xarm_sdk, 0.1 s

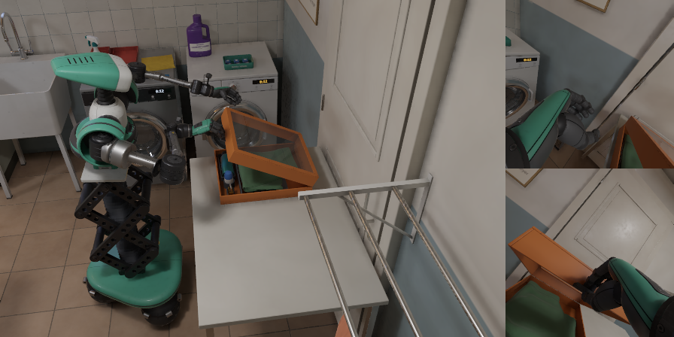R 500 25 260, 76 3 -65, 65 3 76, 4, tips 15 36 124, 21 55 125, 4 55 126, -12 54 122, -27 51 108. L 598 365 230, 68 -54 -49, -62 -79 1, 31, tips 15 -24 124, 21 -70 126, 4 -70 126, -12 -70 121, -27 -72 109. Base. Camera 479 -1726 1418, 7 78 -62, 99 -10 -1
right.set_servo_cartesian([500.0, 24.7, 260.2, 130.5, 0.2, 92.2])
right.set_gripper_position(33)
right.move_thumb(15.3, 35.9, 124.4)
right.move_index(20.5, 54.6, 125.3)
right.move_middle(4.4, 54.8, 125.8)
right.move_ring(-12.3, 54.3, 121.8)
right.move_little(-27.4, 51.2, 108.5)
left.set_servo_cartesian([597.8, 365.0, 230.3, 179.3, -60.4, -37.4])
left.set_gripper_position(274)
left.move_thumb(14.6, -24.1, 124.3)
left.move_index(21.2, -70.0, 125.7)
left.move_middle(4.4, -70.2, 125.5)
left.move_ring(-12.1, -70.4, 121.4)
left.move_little(-27.4, -72.5, 109.1)
base.move(0.0, 0.0, 0.0)

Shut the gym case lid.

right.set_servo_cartesian([490.3, 25.8, 243.1, 129.1, 0.0, 92.2])
right.set_gripper_position(0)
right.move_thumb(17.1, 53.8, 117.7)
right.move_index(20.1, 47.6, 122.8)
right.move_middle(4.7, 48.6, 123.1)
right.move_ring(-12.0, 52.2, 121.0)
right.move_little(-27.5, 51.3, 108.5)
left.set_servo_cartesian([597.2, 365.0, 230.3, 179.2, -60.4, -37.4])
left.move_thumb(14.7, -24.2, 124.3)
left.move_middle(4.4, -70.3, 125.6)
left.move_ring(-12.1, -69.7, 121.4)
left.move_little(-28.0, -72.5, 109.1)
base.move(-0.2, 0.0, 0.0)
